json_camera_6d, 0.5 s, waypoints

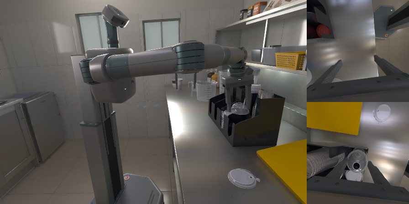R 429 30 840, 18 94 29, -98 16 9, 80. L 255 -118 1320, 6 95 30, -100 4 5, 128. Base. Camera 494, -6 -95 -30
{"right": {"position": [0.429, 0.030, 0.840], "rotation": [-0.035, 0.301, -0.953, -0.983, 0.161, 0.087], "gripper": 0.080}, "left": {"position": [0.255, -0.118, 1.320], "rotation": [-0.033, 0.304, -0.952, -0.998, 0.044, 0.048], "gripper": 0.128}, "base": [0.000, 0.000, 0.000]}

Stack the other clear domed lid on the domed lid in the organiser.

{"right": {"position": [0.446, 0.106, 0.864], "rotation": [-0.034, 0.300, -0.953, -0.983, 0.163, 0.087], "gripper": 0.079}, "left": {"position": [0.256, -0.118, 1.320], "rotation": [-0.032, 0.305, -0.952, -0.998, 0.044, 0.048], "gripper": 0.128}, "base": [0.000, 0.000, 0.000]}
